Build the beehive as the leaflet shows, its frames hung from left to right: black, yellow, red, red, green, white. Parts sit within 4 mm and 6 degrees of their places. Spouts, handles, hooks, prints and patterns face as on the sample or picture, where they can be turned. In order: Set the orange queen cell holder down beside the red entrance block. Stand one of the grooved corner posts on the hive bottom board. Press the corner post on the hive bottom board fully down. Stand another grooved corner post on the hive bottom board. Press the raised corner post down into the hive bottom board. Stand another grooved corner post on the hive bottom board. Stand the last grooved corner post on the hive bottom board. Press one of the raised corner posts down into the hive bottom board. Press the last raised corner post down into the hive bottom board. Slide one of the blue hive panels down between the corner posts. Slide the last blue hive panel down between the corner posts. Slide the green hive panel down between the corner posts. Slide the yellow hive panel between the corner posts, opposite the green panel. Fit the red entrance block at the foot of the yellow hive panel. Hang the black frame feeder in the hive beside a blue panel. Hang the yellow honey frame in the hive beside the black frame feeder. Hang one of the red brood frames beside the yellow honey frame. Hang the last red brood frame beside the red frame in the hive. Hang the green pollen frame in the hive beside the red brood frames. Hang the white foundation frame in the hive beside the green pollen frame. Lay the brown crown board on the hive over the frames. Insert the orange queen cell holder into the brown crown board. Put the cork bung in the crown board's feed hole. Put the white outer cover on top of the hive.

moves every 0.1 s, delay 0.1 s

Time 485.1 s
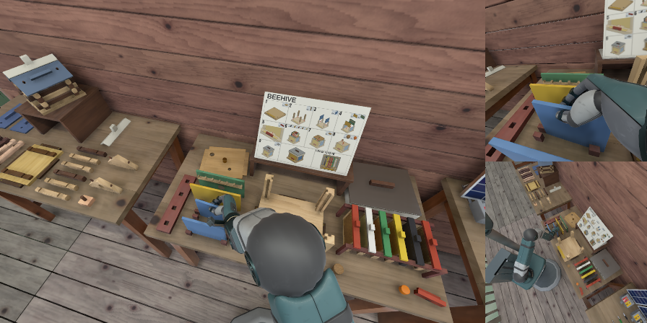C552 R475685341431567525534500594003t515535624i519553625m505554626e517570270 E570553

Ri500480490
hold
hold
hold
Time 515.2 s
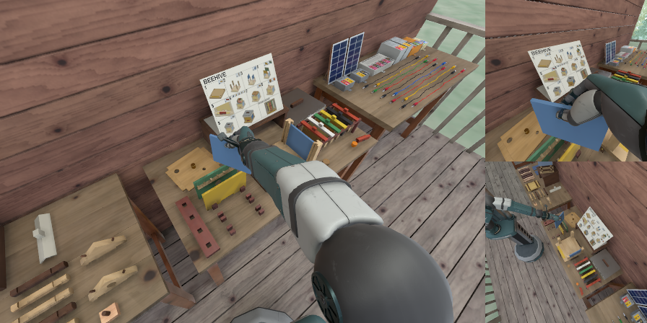C552 R492633375439573531545499589003t515537624i521554626m505555625e534551261 E570553

B435504444
B439504447
B443503450
B447503454
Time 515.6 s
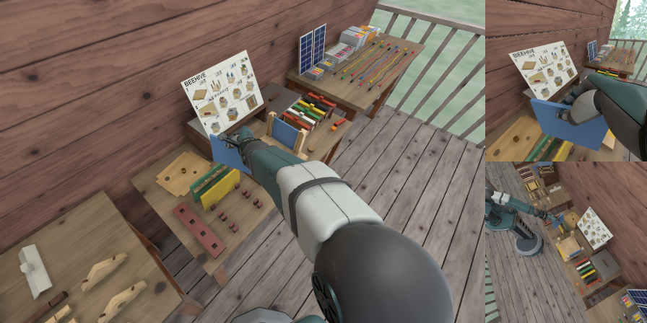C552 R492633375439573531545499589003t515537624i521554626m505555625e534551261 E570553

R500500500 B451503459
B456502463
B461502470
B466501474
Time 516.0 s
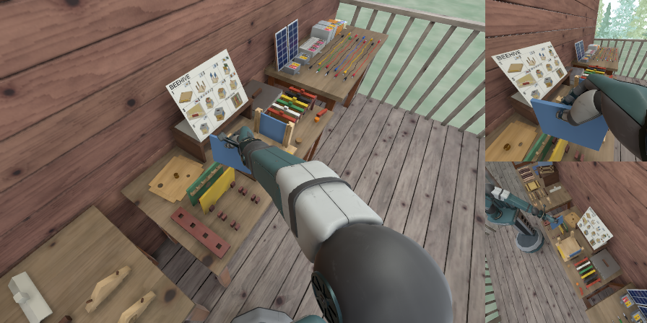C552 R491633375439573531545499589003t515537624i521554626m505555625e534551260 E570553

R500499500 B472501478
B477501484
R500499500 B482501487
B488500493
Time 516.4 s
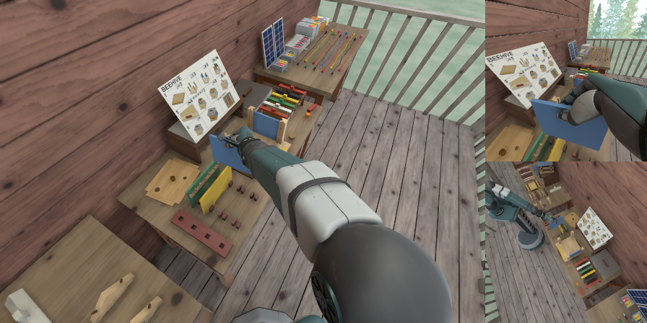C552 R491633375439573531545499589003t515537624i521554626m505555625e533551260 E570553

B495500497
hold
hold
hold
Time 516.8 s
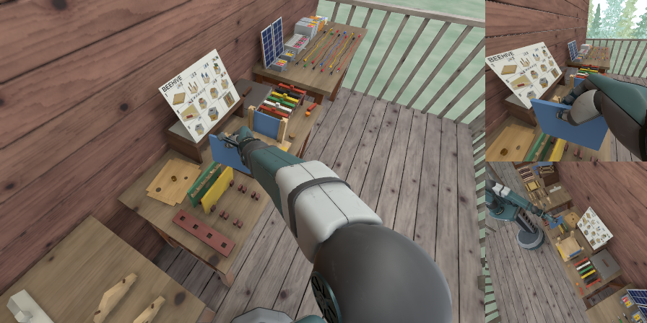C552 R491633375439573531545499589003t515537624i521554626m505555625e532551259 E570553

hold
R500500499
hold
hold
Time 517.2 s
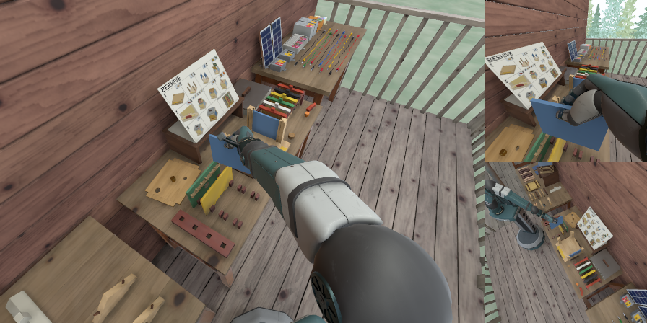C552 R491634375439573531545499589003t515537624i521554626m505555625e532551259 E570553

hold
R502493506
R505488515501502500500
R511491530501503501500
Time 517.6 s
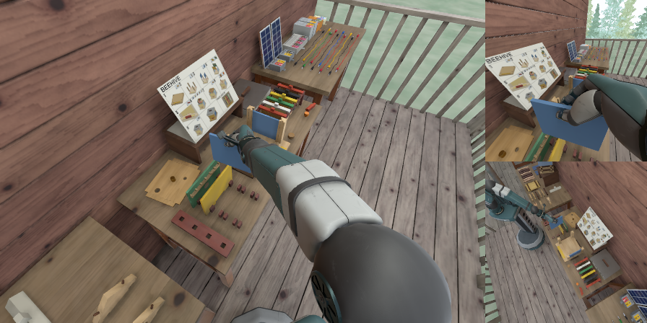C552 R491632377439573531545499589003t515537624i521554626m505555625e532551260 E570553

R515497542501504501500
R518500551502505501500
R519500552503505501500
R519502551503505501500
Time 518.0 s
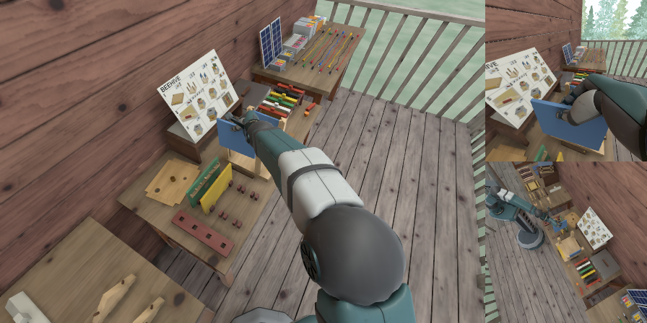C552 R497630395440572536550498586003t515537624i521554626m505555625e533560268 E570553

R517506546502504501500
R512514529502503501500
R506518512
R502512501
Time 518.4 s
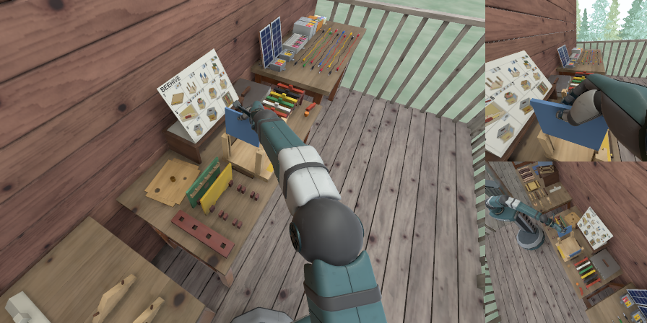C552 R502635410441570540554497584003t515537624i521554626m505555625e534576279 E570553

hold
hold
hold
hold
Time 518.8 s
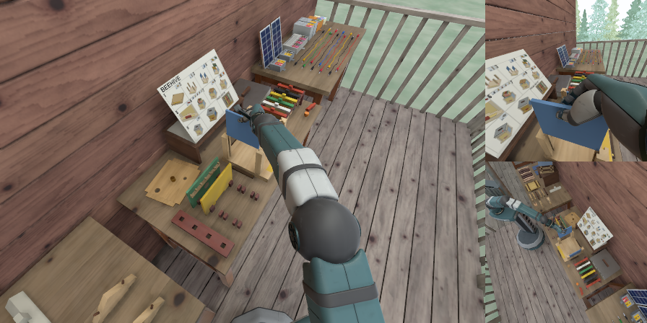C552 R502637411441570541554497584003t515537624i521554626m505555625e534578280 E570553

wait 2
R501502499
R501505498
R501506498
R500506499
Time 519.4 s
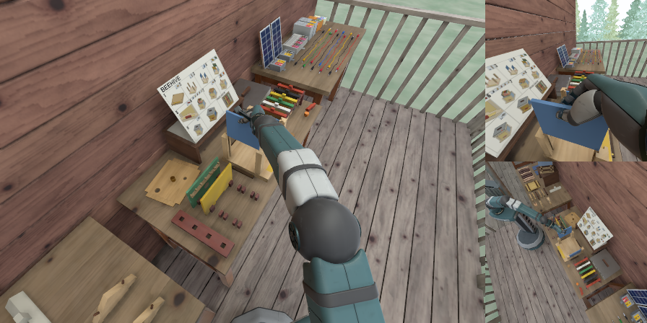C552 R503638410441570541554497584003t515537624i521554626m505555625e534578280 E570553

R500506500
R500506500
R500506500
R500506499
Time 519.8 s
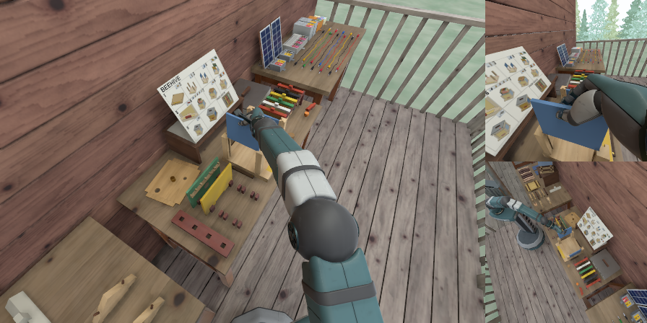C552 R503641410441570541554497584003t515537624i521554626m505555625e534579281 E570553

hold
hold
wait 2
R500500500
hold
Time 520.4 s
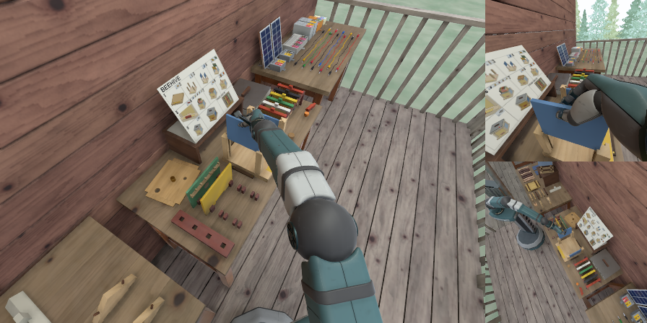C552 R503642410441570541554497584003t515537624i521554626m505555625e534580281 E570553

hold
hold
R500507500
R500515500
R500520500
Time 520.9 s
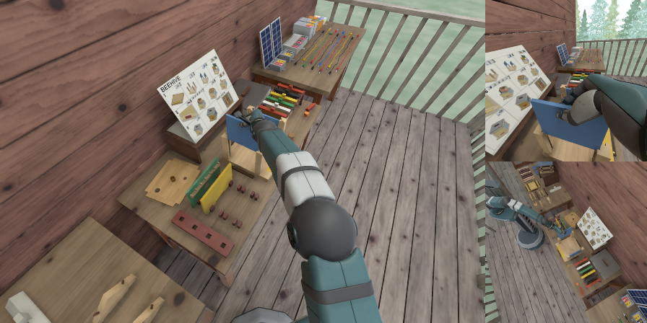C552 R502643410441570541554497584003t515537624i521554626m505555625e534581281 E570553

R500521500
R500526500
R499531500501500501500
R499534500
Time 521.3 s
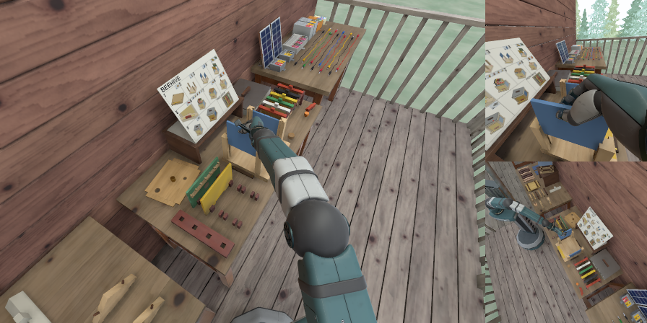C552 R502653411441570541554497584003t515537624i521554626m505555625e534586283 E570553

R500534500
R500533500500500500500
R500532500
R500526500
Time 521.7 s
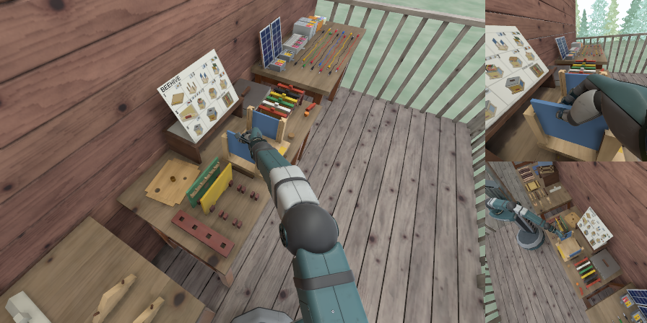C552 R502667411441569541554497584003t515537624i521554626m505555625e533595286 E570553

R500517500
R501512500
R501509500
R501506500
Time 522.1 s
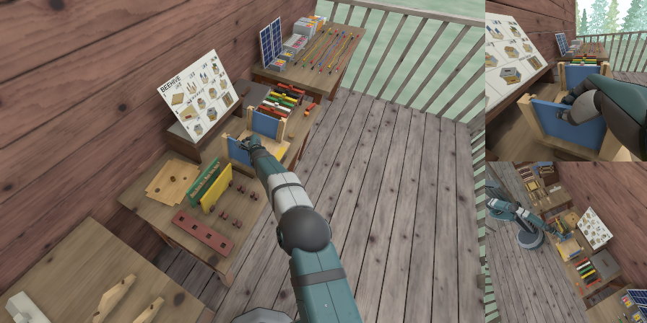C552 R502676411441569541554497584003t515537624i521554626m505555625e533602287 E570553

hold
R500500499
hold
Rt504525489i499482492m500492496
Rt501509498i499494498m500497499
